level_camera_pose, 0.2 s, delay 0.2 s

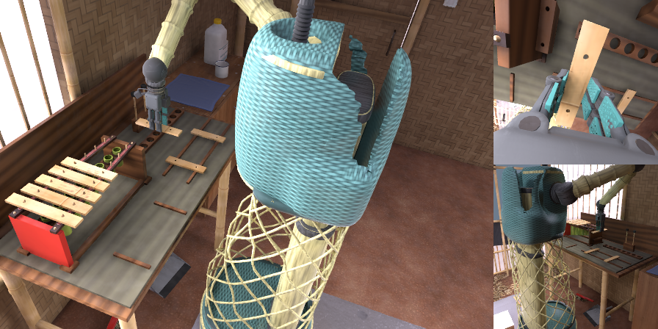R -264 870 1258, 1 100 1, 33 -1 94, 35. Base. Camera 1084, 6 64 77, 99 -10 0
R434717564501600501533499594035 B500500500

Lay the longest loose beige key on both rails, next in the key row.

R417710542500600501533499594028
